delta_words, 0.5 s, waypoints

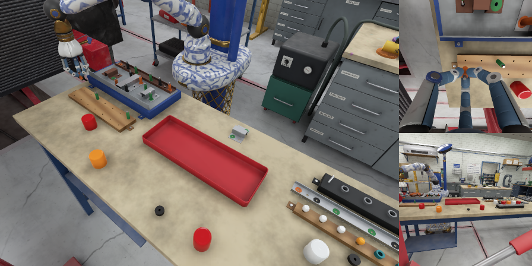R -494 548 879, 0 100 1, 40 1 -92, 6, tips 0 -13 146, 9 5 146, -9 5 146. Base. Camera 611, 3 71 70, 100 -5 0

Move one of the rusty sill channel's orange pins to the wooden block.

R left 2 down 38 near 2 tipaway 0 close 6t500515492i485489489m517489488 B500500500
